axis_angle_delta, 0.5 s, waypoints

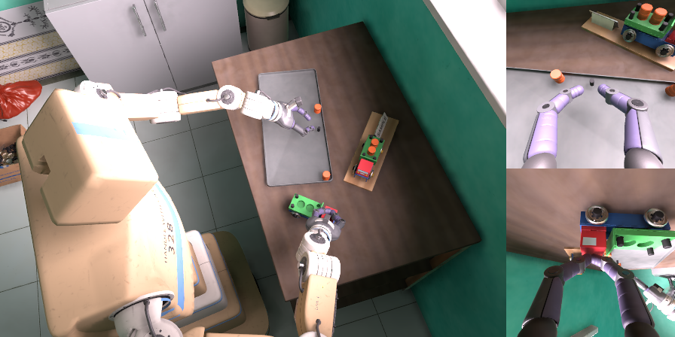R 514 -66 82, 52 49 -70, -68 73 0, 0, tips 0 -5 145, 0 5 146. L 591 240 65, 72 -13 -69, -18 -98 0, 21, tips 0 19 146, 0 -18 146. Base. Camera 222 -399 1257, 11 42 -90, 93 -37 -6

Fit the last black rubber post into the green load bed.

right position: -0.1 0.0 -0.4; rotation: -0.47 0.87 0.15 0.4; thumb: 0.0 2.0 -1.2; index: 0.0 -3.1 -2.0
left position: 2.8 -0.6 -3.5; gripper: 1.6; thumb: 0.0 -0.6 0.0; index: 0.0 0.4 0.1
base: 0.0 0.0 0.0
